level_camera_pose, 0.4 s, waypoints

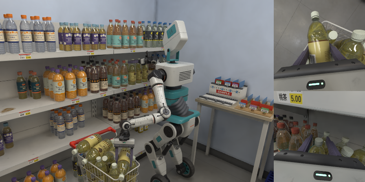R -59 283 2050, -92 14 36, 37 -1 93, 60. L -63 824 1101, 0 97 -24, -100 1 4, 81. Base. Camera 1423, 1 28 96, 100 -3 0
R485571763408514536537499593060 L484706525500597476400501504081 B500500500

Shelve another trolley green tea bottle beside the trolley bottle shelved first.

R485571763408514536536499593060 L481700526499597477400499504071
